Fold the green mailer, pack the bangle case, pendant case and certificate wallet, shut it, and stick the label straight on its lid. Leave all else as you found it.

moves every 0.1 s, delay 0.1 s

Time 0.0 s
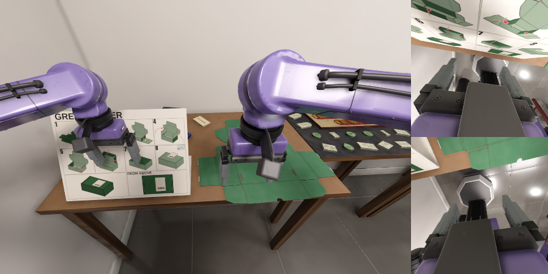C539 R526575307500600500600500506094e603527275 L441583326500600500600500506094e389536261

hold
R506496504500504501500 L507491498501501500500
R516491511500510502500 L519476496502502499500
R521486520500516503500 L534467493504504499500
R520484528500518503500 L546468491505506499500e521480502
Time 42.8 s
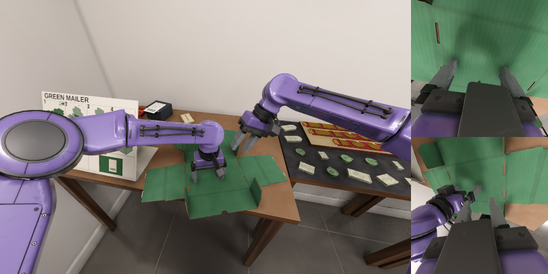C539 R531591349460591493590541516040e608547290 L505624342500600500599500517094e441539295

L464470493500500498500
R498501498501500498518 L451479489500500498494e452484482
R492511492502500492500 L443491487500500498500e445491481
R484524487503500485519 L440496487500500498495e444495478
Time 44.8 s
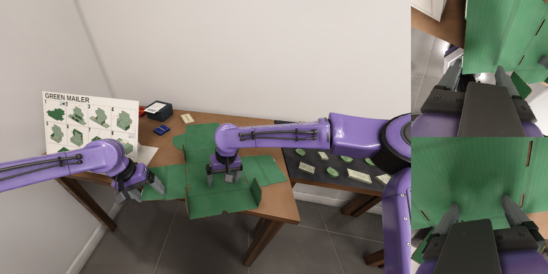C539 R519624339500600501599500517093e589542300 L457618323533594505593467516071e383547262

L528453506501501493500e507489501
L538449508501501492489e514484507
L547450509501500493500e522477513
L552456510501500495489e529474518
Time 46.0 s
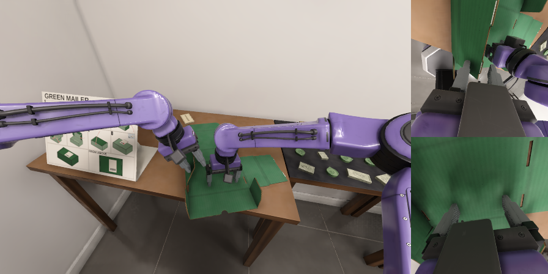C539 R518624339500600501599500517093e588542300 L496591330540592507590460515040e408530276

hold
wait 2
L500501503
hold
L500501503
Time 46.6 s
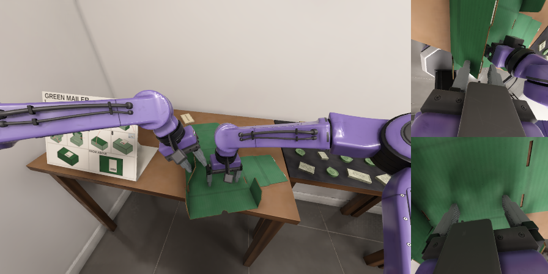C539 R519624339500600501599500517093e588542300 L497591330540591507590459515040e408530276

hold
L500501502
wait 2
L481501498499500503500
L464499495498500506500
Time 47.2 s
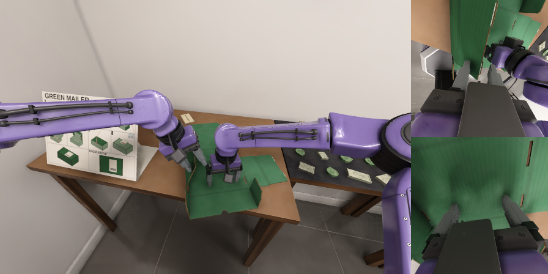C539 R519624339500600501599500517093e588542300 L496591330540591507590459515040e407530276

L462485492498499511500
R501504500500500500487 L476473489497500514504e506484484
R503486501 L496483479497500517500e520479489
R506465501500500500471 L509506469497500518500e527480493
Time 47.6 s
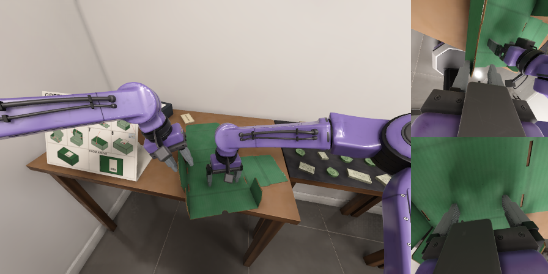C539 R519624339500600501599500517083e589542300 L486585327528596505594471516044e407526270

R508444501 L513528461497500518500e531481496
R512438496500500500489 L512537460497500517496e531484499
R522449486 L508541467497500514500e528489503
R533465475500500499493 L505543476498500511500e524494507
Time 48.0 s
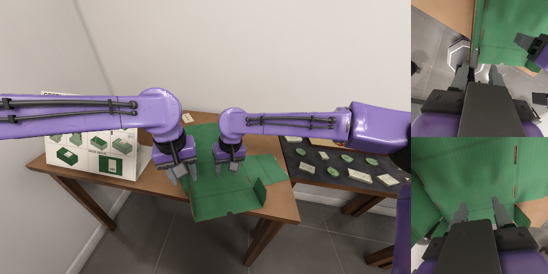C539 R521608338500600501599500517053e591537294 L489592316510599502598490517044e415520269

R543483466 L503541487e517500511
R547494461499500500494 L502537493e511503512
R546505460499500500500 L501525497e505504509
R541513464
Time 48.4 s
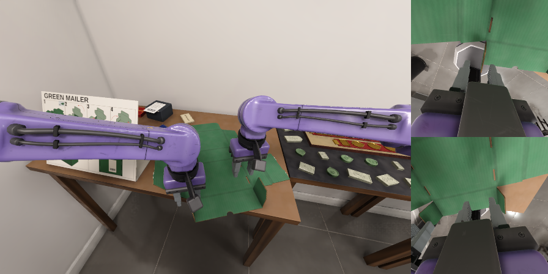C539 R536600327499600501599500517040e609536280 L490608309500600500599500517040e423520273

R528525475
R515532486
R504526495
R500514499
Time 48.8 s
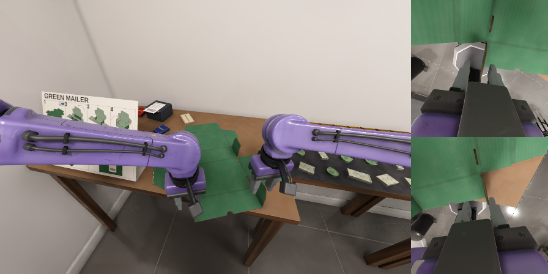C539 R545608319500600501599500517040e617542275 L490609309500600500599500517040e422520273

hold
R500501500500500500460 L500500500500500500460
hold
R500500500
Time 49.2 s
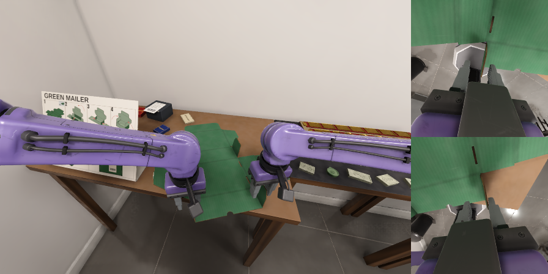C539 R546610318500600500599500517023e617542276 L490609309500600500599500517040e423520273

hold
hold
hold
R502498498500500500505 L501497500
R503495497500501500500 L503494500500501500505
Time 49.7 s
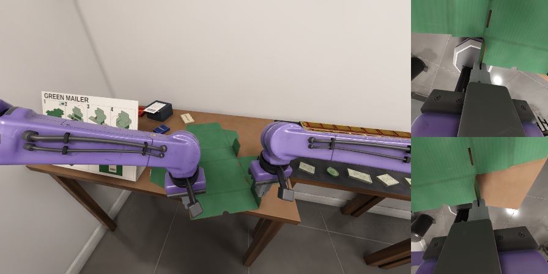C539 R546610318500600501599500517002e617542276 L491610309500600500599500517002e423520273

R506492494500502500500e506503493 L505491500500502500500
R508492492500503500500e508504491 L507492500500503500500
R510494491500504500500e510506489 L509494501500504500500
R512498491500505500500 L510498501500505500500
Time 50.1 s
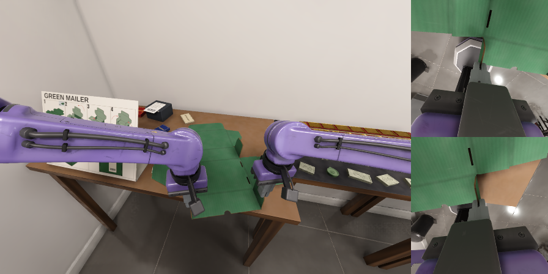C539 R548607316500600501599500514002e619543272 L492607309500600500599500514002e424520273

R512501491500506500500 L511501502500505500500
R511503491500505500500 L510503501500505500500
R508506492500504500500 L508506501500504500500
R506507494 L505508501500503500500
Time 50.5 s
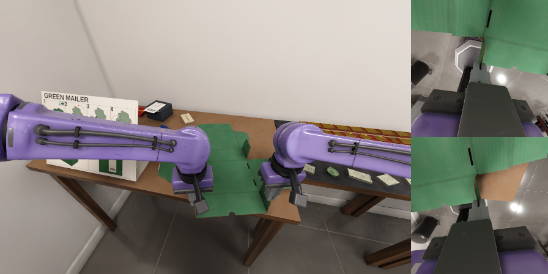C539 R552607313500600500600500507002e623545268 L496607309500600500600500507002e426521275

R503507497 L503507501
R501505499500500499500 L501505501
R500503500500500499500
hold
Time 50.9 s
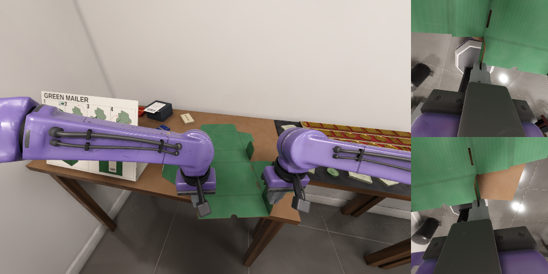C539 R553609312500600501600500505002e624547268 L497609310500600500600500505002e427521276

hold
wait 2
L500500499
L500500498
hold
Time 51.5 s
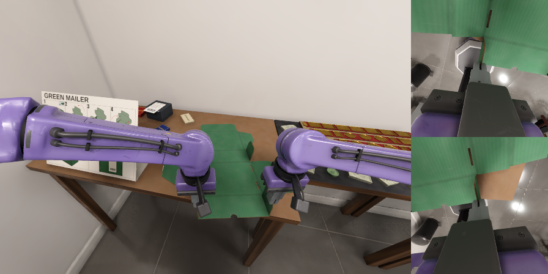C539 R553610313500600501600500505002e624546268 L497609310500600500600500505002e428521276

hold
hold
R500501500500500500528 L500500500500500500528
hold
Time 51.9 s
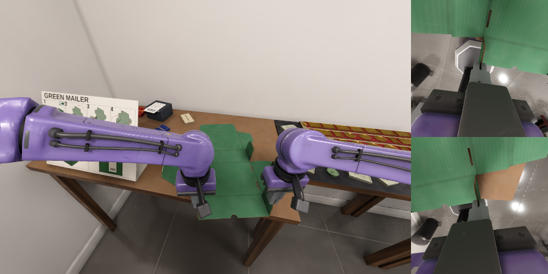C539 R553610312500600501600500505005e624546268 L497609309500600500600500505002e428521276

hold
hold
R501497500500500500514 L500497501500500500513
R506482503500500502500 L504483505
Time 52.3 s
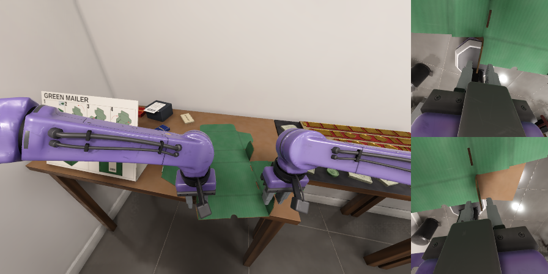C539 R553610312500600501600500505043e624546268 L497609309500600500600500505042e427521276

R514468509500500505512e511511488 L509470512500500500511e504498499
R527469519499500510500e518526484 L517473527e514503508
R539484528499500513507 L524486540500500500511e525511520
R547504533499500514500 L529499551e535517527
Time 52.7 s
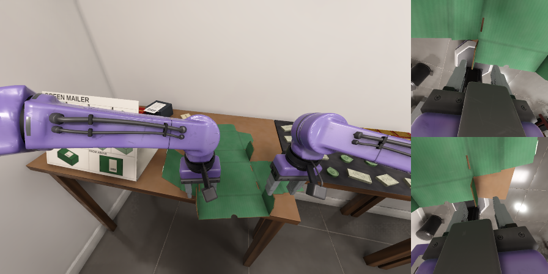C539 R559601317493600500600507505063e627550265 L501601315500600500600500505065e429521277

R549517533499500513503 L529507552500500500516e537521528
R547527529499500512500 L524521543e532524527
R545532526500500510504 L517536531501500500513e525525524
R544536525500500509500 L509550518e517524521
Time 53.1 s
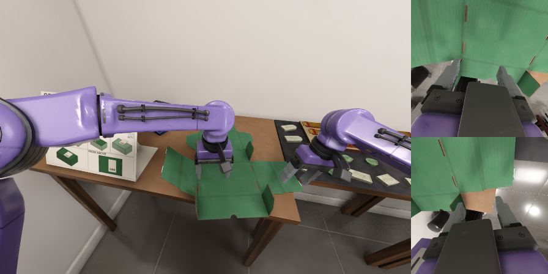C539 R575606327476597499597524505070e633564259 L510605331500600499600500505093e441527285

R542536524500500508500 L504555509e511521517
R530526517 L501547502e506517513
L500534500
L500518499
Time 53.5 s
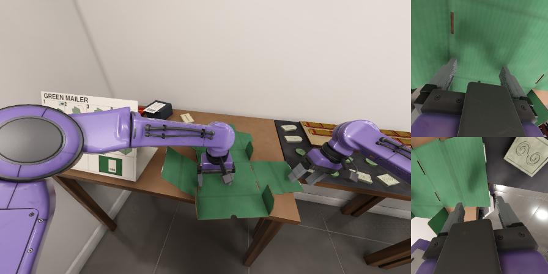C539 R588617335467595498594533505070e635571257 L511622335500600500600500506094e446535292

L499508499
hold
R500501501500500500500
hold
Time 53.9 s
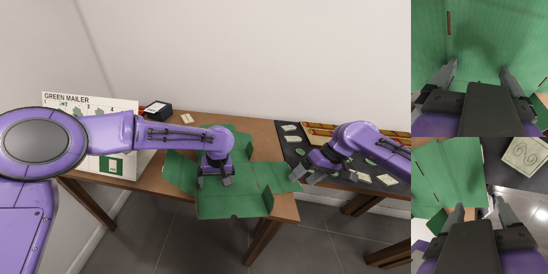C539 R588618335468595499595532505070e635572258 L512624335500600500600500506093e446536293

R499501501
R495507501
R491515501
R487521501
R486520501
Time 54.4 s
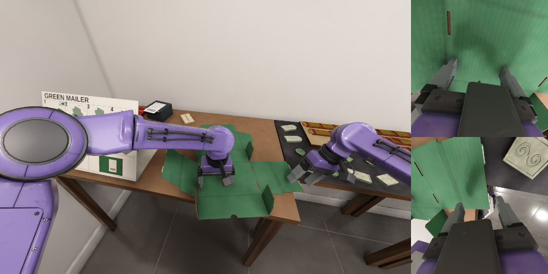C539 R586621335468595499595532505070e635571259 L512624335500600500600500506093e446536293

R488510500
R491496500
R492483500500500501500
R492474500500500503500
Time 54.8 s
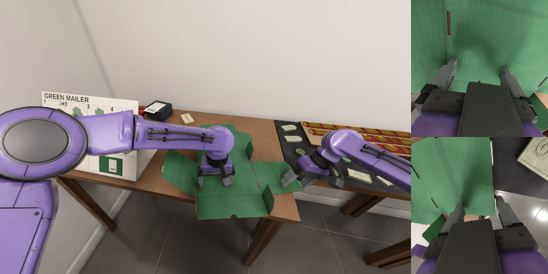C539 R583624335468595499595532505071e634571259 L512624335500600500600500506093e446536293

R487466500500500504500
R482460500500500506500
R471453500500500507500
R462449499499500508489
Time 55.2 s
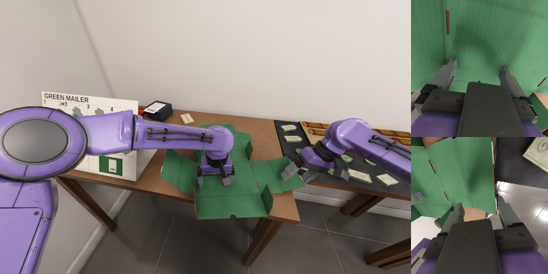C539 R580613335465594499594535505071e634568260 L511624335500600500600500506093e446536293

R452450498499500507500
R448456498499499505487
R445467498e484470518
R445478499500500500489e482472520
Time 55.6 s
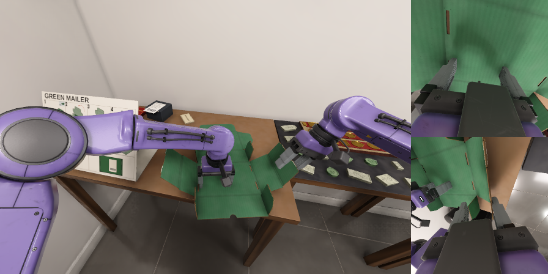C539 R563595334458591498591542505051e629555266 L512624335500600500600500506093e446536293

R445490499500500499500
R448498498500500498500
R463502499
hold
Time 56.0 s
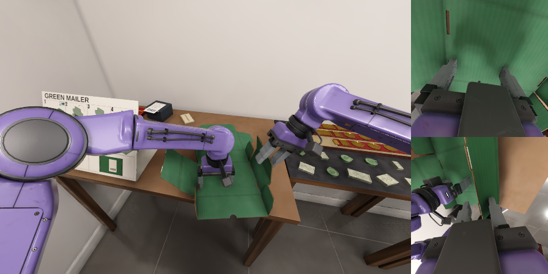C539 R544591333460592498591540505040e622546273 L512624335500600500600500506093e446536293

hold
hold
R520501502500500498500
R537498502500500494500
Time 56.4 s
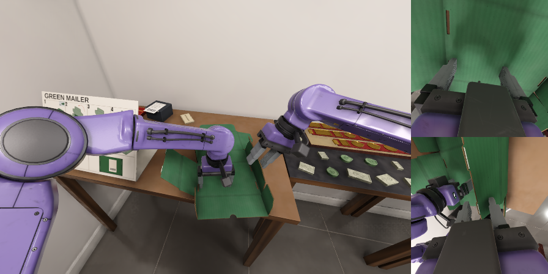C539 R542591333460592498591540505040e621546273 L512624335500600500600500506093e446536293

R539484500501500489500
R525471497501500487500 L499503499500500500485
R505471500501500489500e487479501 L498485498501500500500
R490483505500500493522e484482509 L497463496503500500469
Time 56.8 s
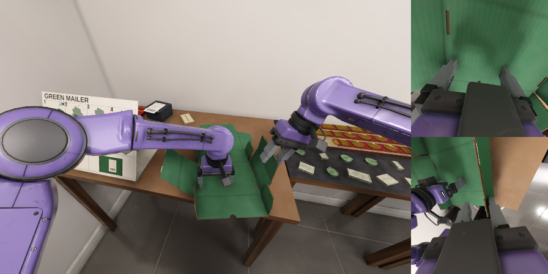C539 R552587333469595499595531505040e622545269 L511624335500600500600500506093e446536293

R473500510500500495500e477482519 L496443494505500500500
R459513510500500494540e468479526 L495439487505500500490
R449521510500500492523e460479531 L487450475505500501500
R446526510501500491513e456481532 L479465463505500501493
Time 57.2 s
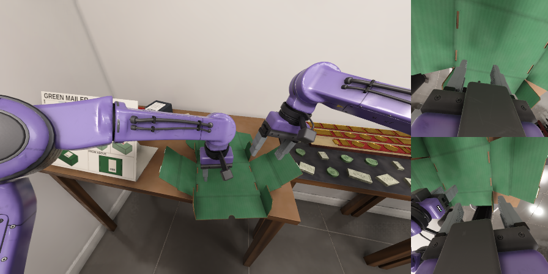C539 R543585335478598499597522505085e611536277 L510606332500600506600499506052e441526284

R455535509501500491500e460489531 L472479452504500501500
R466545507501500492500 L471489448504500500495
R482555504501500492500 L474502453503500500500
R494560502501500492500 L478516463503500500500
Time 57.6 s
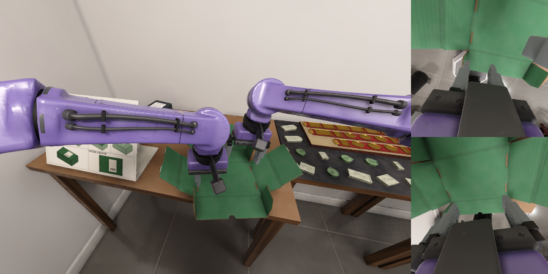C539 R529598338489599499599511505094e598533287 L501598316500599512600499505040e430517271

R501563501501500492500e487511519 L486529479e491499495
R503561501501500493500e488514520 L493535492500500501460e501504507
R502550500501500495500e491513516 L498527500
R501535500e494510511
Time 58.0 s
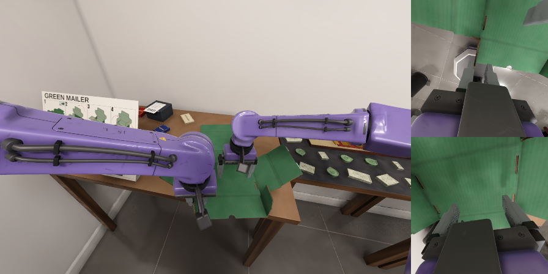C539 R528616339498600500600502505094e594536292 L497606309500599514600499505011e427517270

R500518500 L499508501500500500500
hold
hold
L500509498
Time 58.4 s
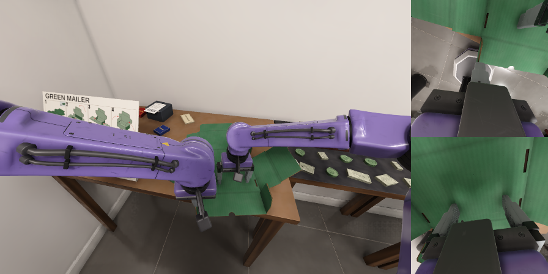C539 R529623339502600501600498506094e592538295 L497607310500599516600500506000e428517271

hold
L499507498
L499498498
L498488497497500500535
L499487497
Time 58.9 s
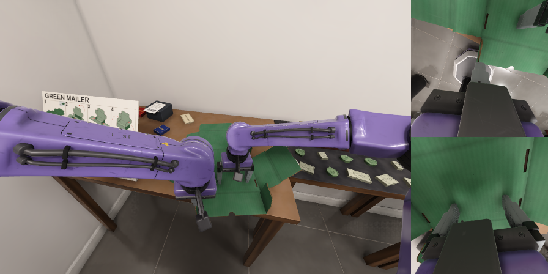C539 R528623339501600501600499506094e593538295 L496606310499599516600500506000e428517269

R501508500
hold
hold
hold
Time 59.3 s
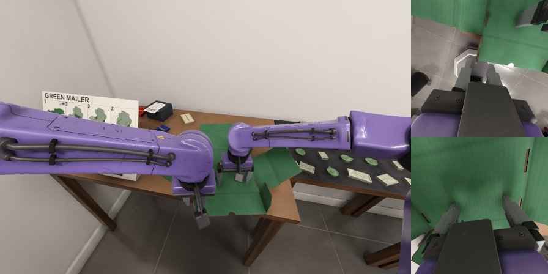C539 R528623339500600501600500506094e593538295 L496603309499599514600500506035e427516269

hold
hold
hold
L500501503
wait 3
